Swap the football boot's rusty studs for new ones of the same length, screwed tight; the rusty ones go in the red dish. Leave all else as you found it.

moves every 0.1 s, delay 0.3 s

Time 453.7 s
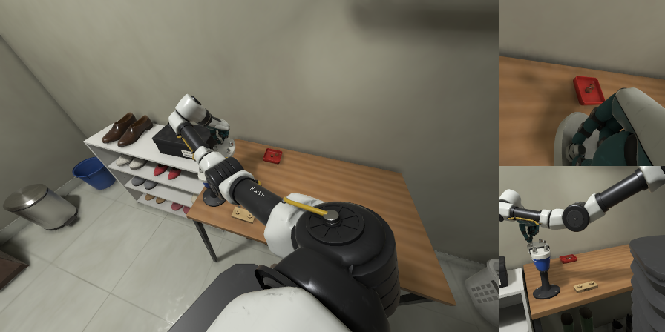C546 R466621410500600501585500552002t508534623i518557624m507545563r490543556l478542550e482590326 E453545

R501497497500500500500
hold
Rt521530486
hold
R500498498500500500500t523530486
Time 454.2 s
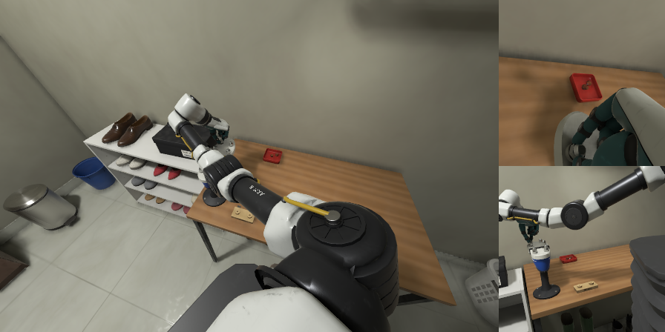C546 R466621410500600501587499550002t507534623i518557624m507545563r490543556l478542550e482589327 E453545

hold
hold
hold
hold
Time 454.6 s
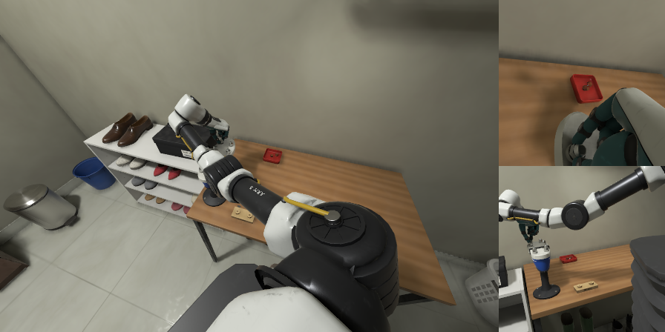C546 R465621411500600502586499551002t507534623i518557624m507545563r490543556l478542550e482590327 E453545

R501497497498496500500t513516495i501486494
R501497496498490500500t501500500i500499500
R501496495499487500500t500498500i500502500
R501494495500487500500t500496500i500504500
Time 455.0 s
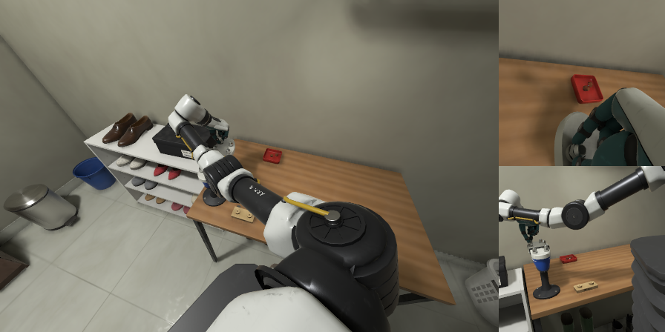C546 R465621411500600501585500553003t508533623i518557625m507545563r490543556l478542550e482590327 E453545

R501487496500491500500t502493500i499506500m500499503r500499502l500499501
R501480498501495500500t504494501i498507500m500499506r500497504l501498505
R504476500505496500500t505497501i497505500r500499505l501499504
R508479501510493501500t505495501i498507500m499500506r500499503l501498504
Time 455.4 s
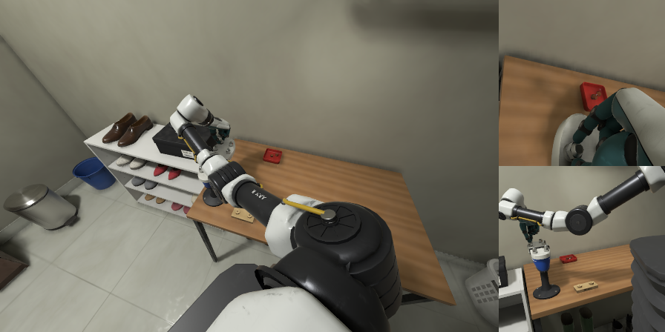C546 R466619410500600500575500566009t508529623i518562625m507545563r490543556l478542551e485595326 E453545

R513484499513490501500t503484500i499517500m499500506r500501504l501499504
R517487497515489501500t502479500i500521500m500500502l500499504
R520489495516488501500m500500502r500501503
R521489493515488501500i500508500m500500502r500500502l500500502
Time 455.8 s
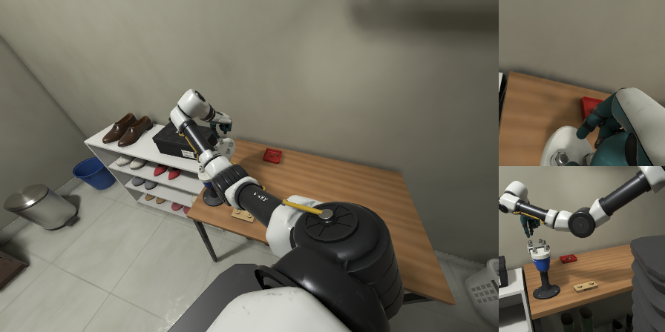C546 R468612411499600509570495571018t513524624i515570625m506544570r490541561l478539555e487597326 E453545

R523488492515487500500m500500502
R525488492514487499500r500499501
R527488492513486498500r500499501
R527488493512485497500
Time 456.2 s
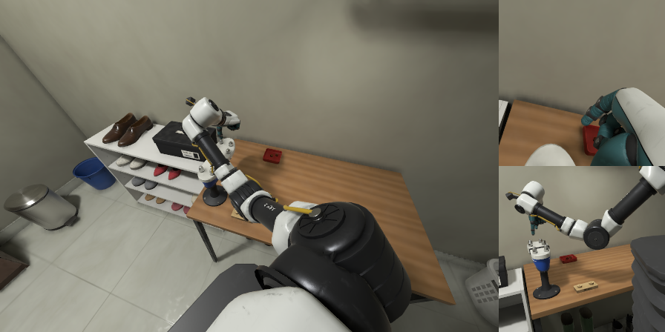C546 R475608410494596529558480579046t515505624i515589625m506543574r490542564l478539559e498610321 E453545

R527487493511484496500r500499501
R526487492510484495500
R524485491509485494500
R522485490509485492500
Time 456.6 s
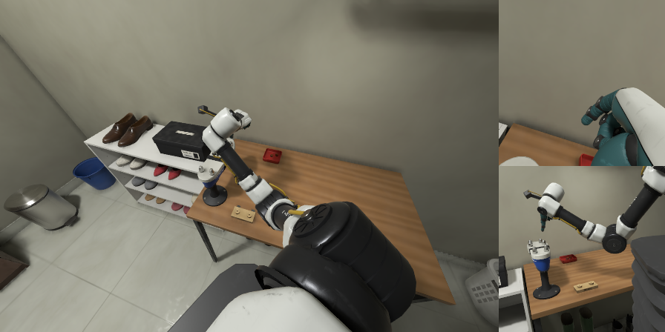C546 R487603408489589545538462584047t515504624i515589625m506544574r490541566l478539559e525619318 E453545

R517484490508486491500
R512486490506488491500
R505490493503493495500
R500496497501497498500
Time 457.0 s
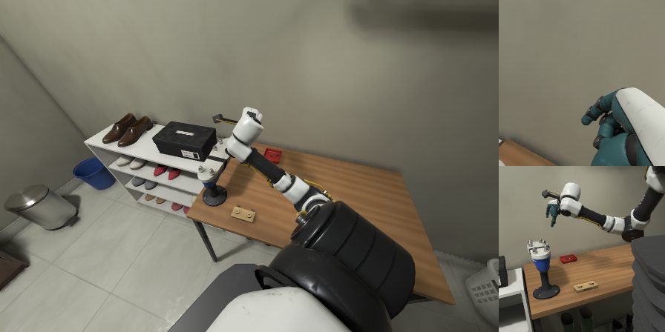C546 R495598406488584553519450584047t515504624i515589625m506544574r490540566l478539560e549614319 E453545

hold
R497499500
hold
hold
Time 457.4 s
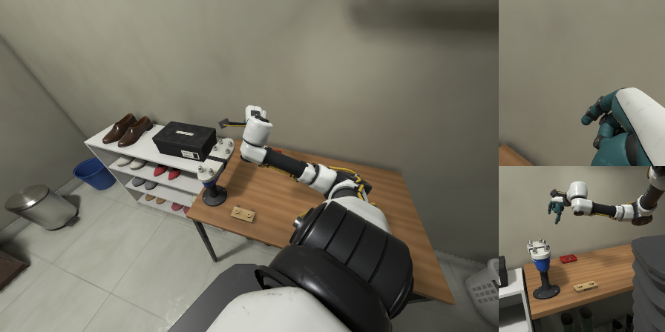C546 R497595404489583555508445583047t515504624i515589625m506544574r490540566l478539560e568598322 E453545

hold
hold
R497499500
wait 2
R499499500
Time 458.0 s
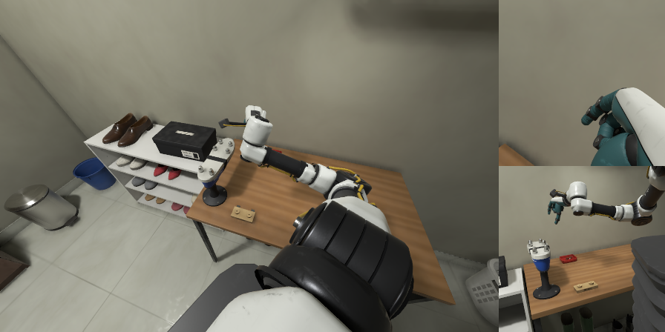C546 R497595404489583555508445583047t515504624i515589625m506544574r490540566l478539560e568598322 E453545

hold
hold
hold
hold
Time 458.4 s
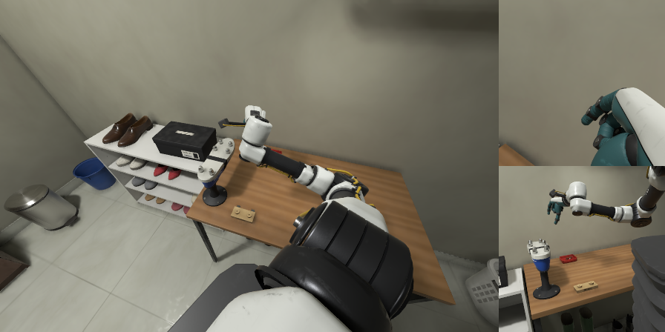C546 R497596404489583555508445583047t515504624i515589625m506544574r490540566l478539560e567600322 E453545

hold
hold
hold
hold
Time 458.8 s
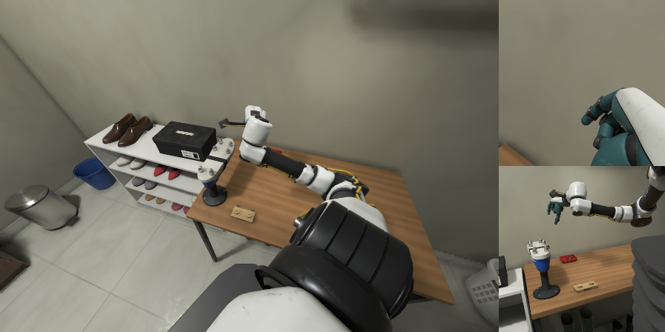C546 R497596404489583555508445583047t515504624i515589625m506544574r490540566l478539560e567600322 E453545

hold
hold
hold
hold
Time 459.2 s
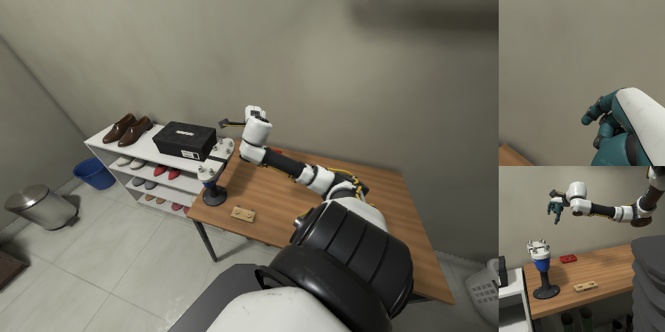C546 R497596404489583555508445583047t515504624i515589625m506544574r490540566l478539560e567600322 E453545

done
